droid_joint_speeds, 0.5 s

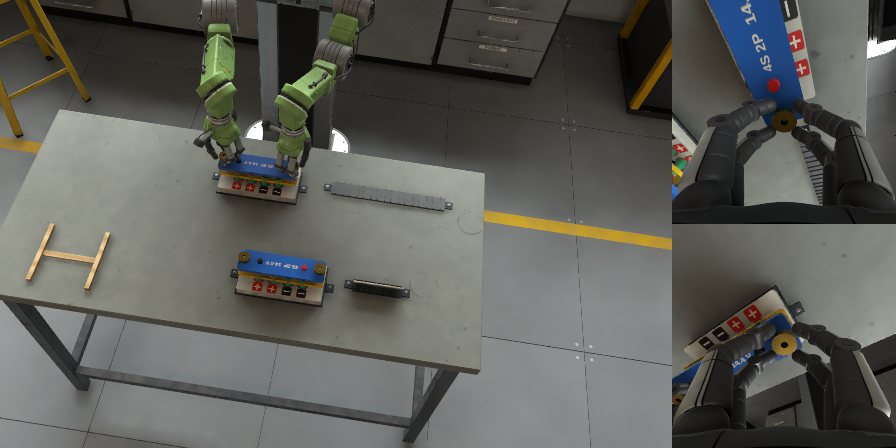R joints -13 2 83 19 133 130 -95, 552 -91 109, 0 0 -100, -49 -87 0, 18, tips 18 -17 147, 18 17 147, -18 17 146, -18 -17 147. L joints -12 11 46 61 104 165 98, 550 100 108, 0 0 -100, -95 31 0, 17, tips 19 17 147, 18 -17 146, -18 -17 146, -18 17 146. Torso joints 748. Base. Camera 1629 290 1548, -54 -3 -84, -15 99 6

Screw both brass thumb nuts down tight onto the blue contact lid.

[0.00, 0.00, 0.09, -0.12, 0.04, -0.07, -1.82, 0.86, 0.000, 0.000, 0.000, 0.000, 0.000, 0.000, 0.000, 0.000, 0.000, 0.000, 0.000, 0.000, 0.00, 0.01, -0.01, 0.01, 0.02, -0.01, 1.88, 0.86, 0.000, 0.000, 0.000, 0.000, 0.000, 0.000, 0.000, 0.000, 0.000, 0.000, 0.000, 0.000, -0.009, 0.000, 0.000, 0.000]
